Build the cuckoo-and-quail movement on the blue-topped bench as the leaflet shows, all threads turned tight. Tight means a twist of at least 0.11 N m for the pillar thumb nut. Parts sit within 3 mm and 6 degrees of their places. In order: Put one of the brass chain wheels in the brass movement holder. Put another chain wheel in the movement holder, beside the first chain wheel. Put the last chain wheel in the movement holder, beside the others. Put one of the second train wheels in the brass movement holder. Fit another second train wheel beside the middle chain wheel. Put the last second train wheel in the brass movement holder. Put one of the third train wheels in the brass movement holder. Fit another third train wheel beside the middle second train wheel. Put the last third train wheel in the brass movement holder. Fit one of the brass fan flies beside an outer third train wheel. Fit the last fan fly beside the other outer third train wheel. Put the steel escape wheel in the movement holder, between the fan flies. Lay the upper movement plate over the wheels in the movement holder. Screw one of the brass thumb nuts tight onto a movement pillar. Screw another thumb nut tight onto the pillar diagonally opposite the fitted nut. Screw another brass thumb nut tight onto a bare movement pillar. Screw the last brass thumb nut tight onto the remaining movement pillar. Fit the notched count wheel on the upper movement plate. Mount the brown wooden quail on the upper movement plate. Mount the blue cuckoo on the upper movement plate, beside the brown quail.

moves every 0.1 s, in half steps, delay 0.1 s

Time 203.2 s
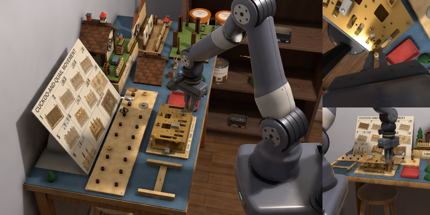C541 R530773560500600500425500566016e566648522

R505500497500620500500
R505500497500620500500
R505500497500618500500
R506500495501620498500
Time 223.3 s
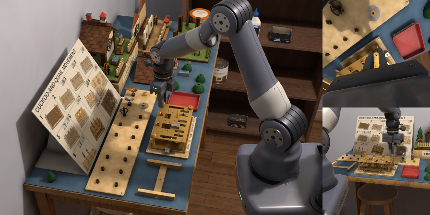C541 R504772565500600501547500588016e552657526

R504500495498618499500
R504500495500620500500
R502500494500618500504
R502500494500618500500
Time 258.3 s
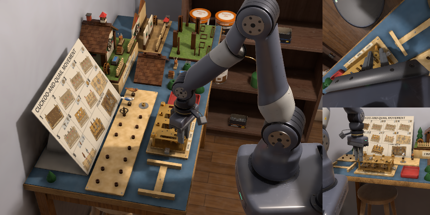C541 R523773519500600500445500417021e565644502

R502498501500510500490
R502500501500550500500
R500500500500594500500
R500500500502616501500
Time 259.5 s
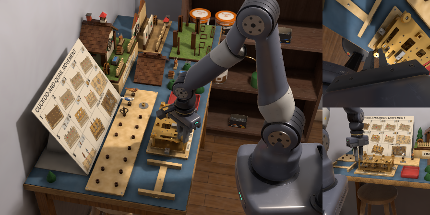C541 R522773519499600500442500582016e566644502

R504500499500622500500
R504500499500620500500
R505500497501620498500
R505500497500620500500
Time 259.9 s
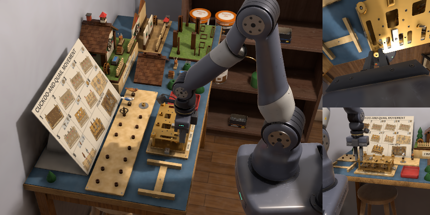C541 R522773519499600500528500596016e566644502

R505500497500618500500
R505500497498620499500
R505500497498620499500
R503500497500618500500
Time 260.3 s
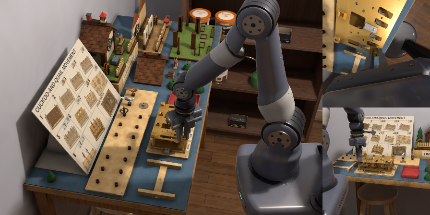C541 R522773520500600501593500538016e566644503

R503500497500618500500
R503500497500620500500
R501500496500620500500
R501500496500620500500
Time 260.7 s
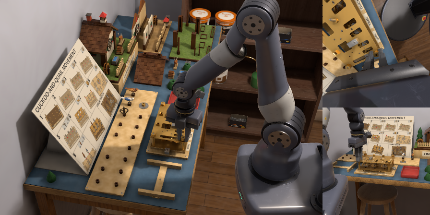C541 R523773520500600500588500452016e565644503

R501500496500620500500
R501500496500620500500
R501500498502610501500
R501500498502570501500
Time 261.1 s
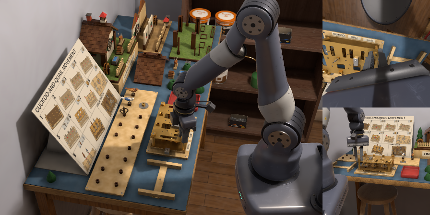C541 R523773519500600500517500401016e565644503

R501500498500526500500
hold
hold
R501500498499450502510
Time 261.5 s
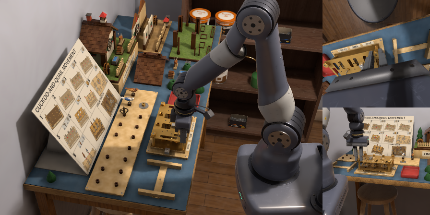C541 R523773519500600500485500401016e565644502

R501500498498400501505
R501500498498380499500
R500500500500380500500
R500500500500380500500
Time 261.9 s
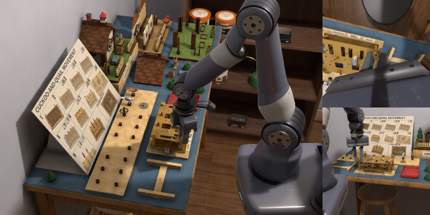C541 R523773519500600500543500410021e565644502

R500498500500380500500
R500498500498382499500
R502500501498380499500
R501500502498378499500
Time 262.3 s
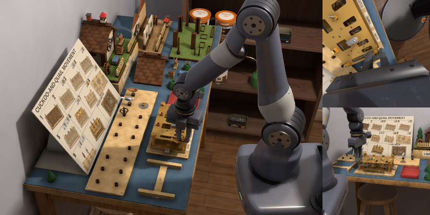C541 R523773519500600500597500476021e566644502

R500500500500378500500
R500500500500378500500
R500500500500380500500
R500498500498380499500
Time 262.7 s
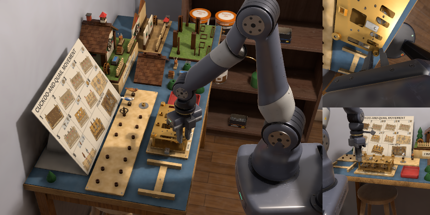C541 R523773519500600500579500562021e565644502

R500498500498380499500
R502500501500382500500
R502500501500382500500
R500500500500380500500
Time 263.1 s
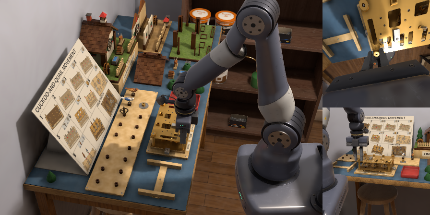C541 R523773519500600500501500600021e565644502

R499500502500380500500
R500500500498378499500
R502498501498378499500
R502498501500380500500
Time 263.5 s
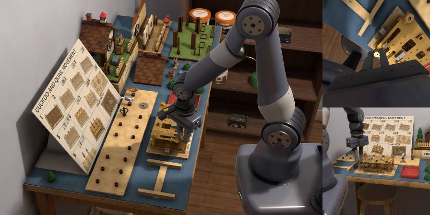C541 R523773519500600500422500563021e565644503

R502500501500380500500
R500500500500380500500
R500500500500382500500
R500500500498382499500
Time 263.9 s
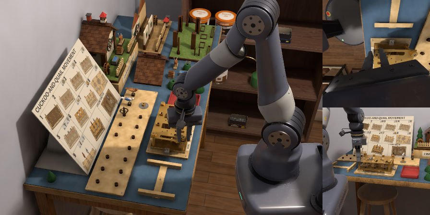C541 R523773519500600500403500478021e565644502

R500500500498388499500
R500500500500432500500
R502498501500476500500
hold
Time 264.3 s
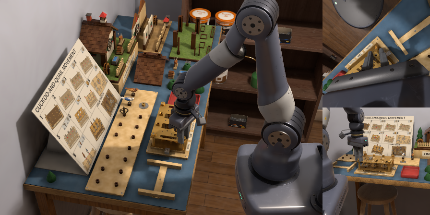C541 R523773519500600500443500418021e565644502

hold
R500500500500550500490
R500500500502600501500
R500500500502620501500
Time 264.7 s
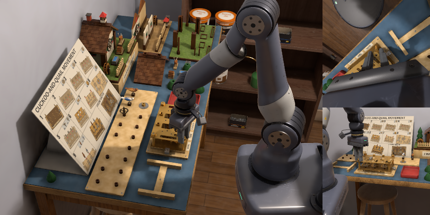C541 R523773519500600500441500419021e565644503

R502500501502620501500
R502500501500620500500
R502500501500620500493
R502500501500622500500
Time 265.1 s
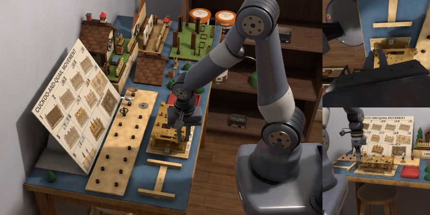C541 R523773519500600500400500505016e565644502

R504500501502620501500
R504500501502620501500
R504500501500618500500
R504500499500622500500
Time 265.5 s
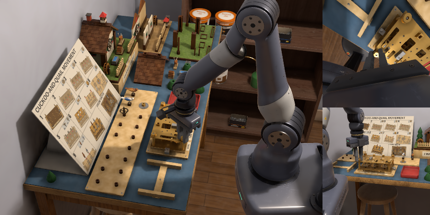C541 R522773519500600500433500574016e565644502

R504500499500620500500
R504500499500622500500
R504500499501620498500
R505500497500618500500
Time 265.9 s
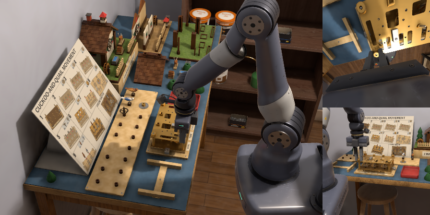C541 R522773519499600500528500596016e565644503

R505500497500620500500
R505500497498622499500
R503500497498618499500
R503500497500622500500
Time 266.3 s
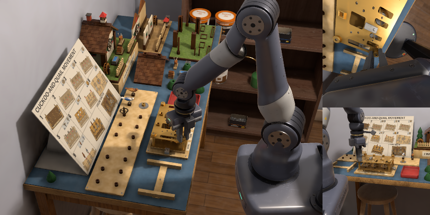C541 R522773520499600500592500539016e565644503

R503500497500620500500
R503500497500622500500
R501500496500620500500
R501500496500620500500
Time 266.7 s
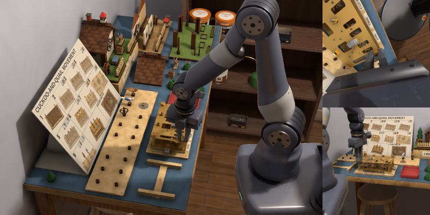C541 R523773520500600500587500452016e565644503

R501500496500620500500
R501500498500618500500
R501500498502614501500
R501500498502570501500
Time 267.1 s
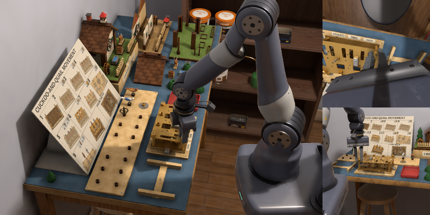C541 R523773519500600500517500401016e565644503

R501500498500526500500
hold
hold
R501500498500448500510
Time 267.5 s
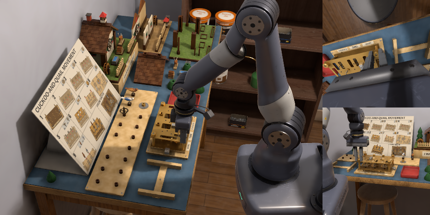C541 R523773519500600500485500401016e565644503

R501500498500398500505
R500500500498380499500
R500498500498378499500
R500500500498382499500
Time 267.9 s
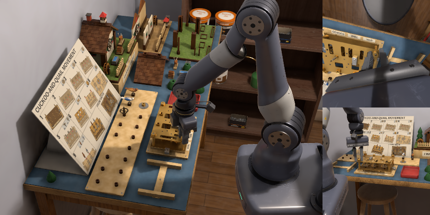C541 R523773519500600501532501405021e565644502

R500500500498380499500
R500500500498378499500
R502498501499380502500
R502500501499382502500
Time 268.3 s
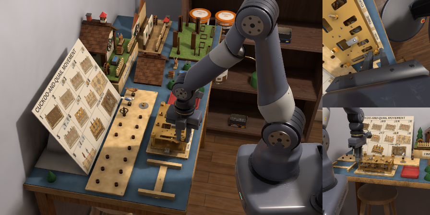C541 R523773519500600500594500467021e565644503

R502500501500380500500
R500500500499378498500
R500498500499382498500
R500500500500378500500
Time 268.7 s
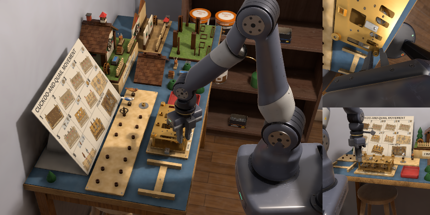C541 R523773519500600500585500552021e565644503

R502500501499380502500
R502500501498382499500
R500498500498382499500
R500498500500382500500
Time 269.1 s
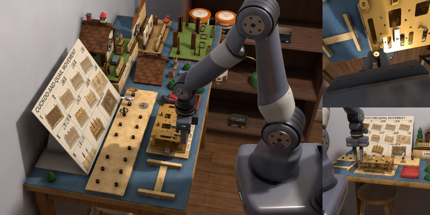C541 R523773519500600500511500599021e565644503

R500500500500380500500
R500500500500382500500
R499500502500378500500
R502500501500382500500
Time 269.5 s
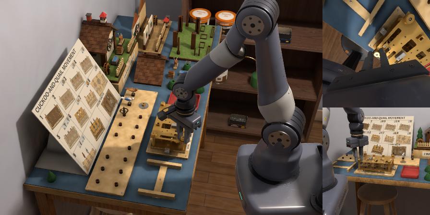C541 R523773519500600500422500562021e565644503

R502500501498382499500
R500498500498382499500
R500498500500380500500
R500500500500380500500
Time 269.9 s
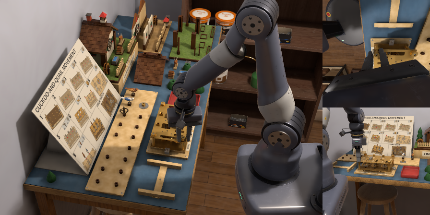C541 R523773519500600500402500478021e565644503

R502500501500390500500
R502500501500432500500
R502500501500474500500
hold
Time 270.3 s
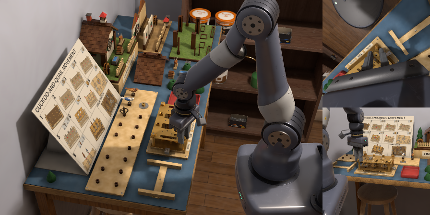C541 R523773519500600500443500418021e565644502

hold
R500498500
hold
R500500500500526500490
R500500500500574500500
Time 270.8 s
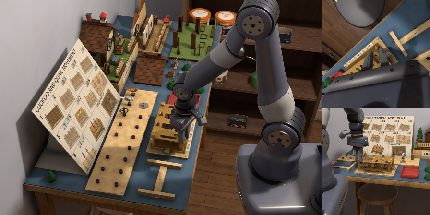C541 R523773519500600500442500418021e565644502

R500500500500608500500
R500500500499618502500
R502500501502622501500
R501500502502622501493
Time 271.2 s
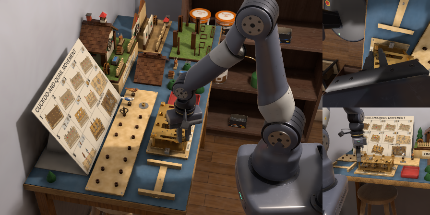C541 R523773519500600500402500483016e565644503

R502498501500620500500
R504498501500620500500
R504498501500620500500
R504498501500620500500
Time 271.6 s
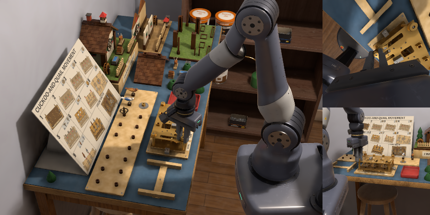C541 R522773519500600500426500567016e565644503

R504498501501618498500
R506500500501620498500
R506500500501622498500
R506498500500622500500
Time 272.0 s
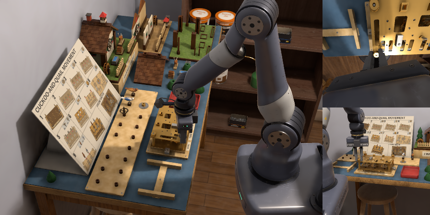C541 R522773519499600500505500600016e565644503

R505498497500622500500
R505498497501620498500
R505498497501618498500
R505498497500618500500
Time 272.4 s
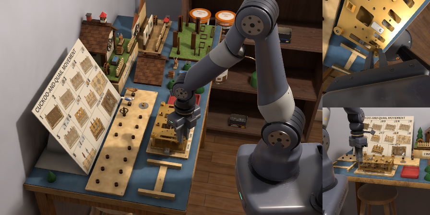C541 R522773520500600501582500557016e565644503

R503498497500618500500
R504500495500618500500
R503500497500622500500
R501500496500618500500
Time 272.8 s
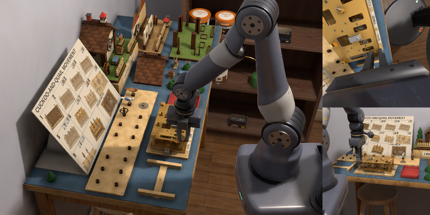C541 R523773520500600501598500483016e565644503

R501500496499620502500
R501500496499622502500
R501500496500622500500
R501498498500620500500
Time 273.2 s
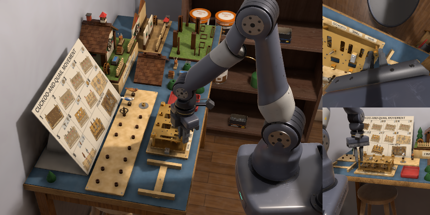C541 R523773519500600500537500407016e565644503

R501498498500590500500
R501498498500546500500
hold
hold
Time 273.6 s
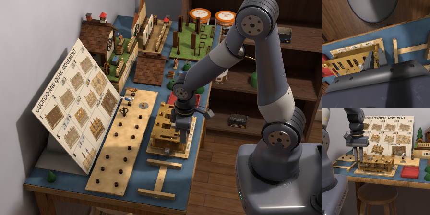C541 R523773519500600500485500401016e565644503

hold
R501498498500448500510
R501498498500398500505
R500500500500382500500
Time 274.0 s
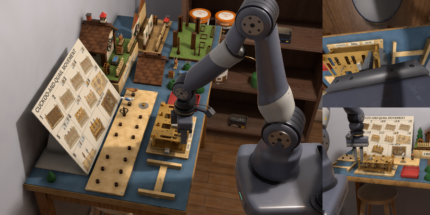C541 R523773519500600500510500401025e565644503

R499500502498380499500
R500500500498380499500
R500500500498380499500
R502500501500382500500
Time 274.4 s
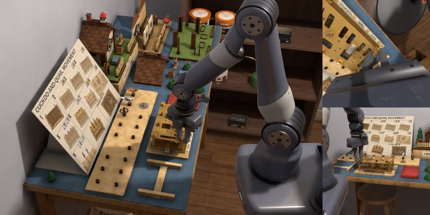C541 R523773519500600500584500446021e565644503

R502498501500380500500
R500498500498382499500
R500500500498382499500
R500500500498382499500
